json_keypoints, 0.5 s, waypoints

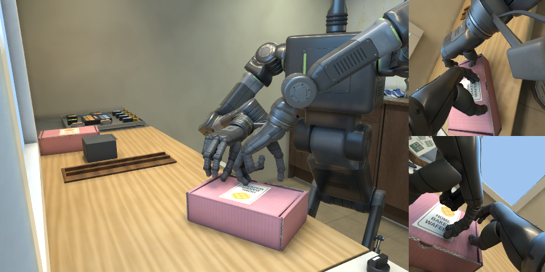R 533 -81 937, 50 2 -87, 86 2 50, 37, tips 16 22 124, 24 74 125, 6 74 125, -10 40 66, -22 39 59. L 479 12 933, -6 15 -99, -41 90 16, 65, tips 14 -7 125, 24 -85 125, 7 -89 126, -10 -40 66, -22 -39 59. Base. Camera 1127 376 1223, -74 -62 -24, -64 77 -3
{"right": {"points": [472.4, -82.7, 1040.8, 507.9, -81.4, 922.7, 557.3, -80.0, 951.3], "thumb": [15.6, 22.0, 123.7], "index": [23.9, 74.0, 125.4], "middle": [6.2, 74.1, 125.2], "ring": [-9.6, 40.1, 66.1], "little": [-21.7, 39.5, 59.1]}, "left": {"points": [486.5, -5.8, 1051.0, 461.9, 50.4, 939.5, 497.1, -25.7, 925.7], "thumb": [14.5, -7.4, 124.9], "index": [24.0, -85.2, 125.3], "middle": [6.8, -89.5, 125.6], "ring": [-9.8, -40.4, 65.8], "little": [-21.7, -38.7, 59.1]}, "base": [0.0, 0.0, 0.000]}

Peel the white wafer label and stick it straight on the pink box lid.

{"right": {"points": [472.4, -81.5, 1036.7, 503.8, -80.5, 916.3, 560.8, -78.9, 949.2], "thumb": [15.0, 12.8, 125.8], "index": [23.2, 73.6, 125.4], "middle": [6.2, 74.2, 125.1], "ring": [-9.7, 40.0, 66.1], "little": [-21.6, 39.1, 58.4]}, "left": {"points": [497.0, 37.1, 1047.1, 471.3, 93.2, 936.2, 505.3, 19.5, 921.7], "thumb": [14.5, -7.5, 124.9], "index": [24.1, -85.3, 125.3], "middle": [7.0, -84.1, 125.9], "ring": [-9.9, -40.3, 65.3], "little": [-21.5, -38.8, 59.1]}, "base": [0.0, -0.1, 0.000]}
